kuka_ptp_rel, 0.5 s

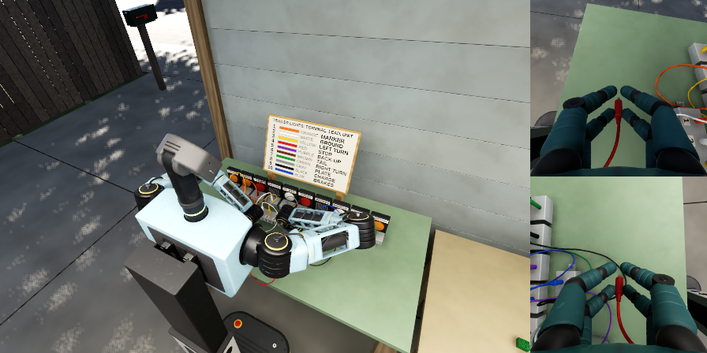R joints 79 43 -115 121 -124 94 87, 366 -232 135, 13 -46 -88, -99 -2 -13, 4, tips 19 -10 131, 19 10 131, -19 12 132, -19 -12 132. L joints 79 13 -124 102 -108 102 102, 341 175 115, 6 70 -71, 99 3 11, 3, tips 19 10 131, 19 -10 131, -19 -12 132, -19 12 131. Torso joints 820. Base. Camera -275 -464 1154, 62 42 -66, 49 -87 -9

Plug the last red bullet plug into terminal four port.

R: PTP_REL {A1 -2.88, A2 4.04, A3 8.11, A4 0.31, A5 4.79, A6 -14.62, A7 0.39}
R: GRIP(3.8)
R: SET_middle({middle_x 0.0, middle_y -2.4, middle_z -1.1})
R: SET_ring({ring_x 0.0, ring_y 2.9, ring_z -1.2})
L: PTP_REL {A1 3.81, A2 10.29, A3 4.03, A4 7.98, A5 -1.69, A6 -7.76, A7 -0.12}
L: GRIP(3.3)
L: SET_middle({middle_x 0.0, middle_y 2.0, middle_z -1.0})
L: SET_ring({ring_x 0.0, ring_y -2.2, ring_z -1.0})
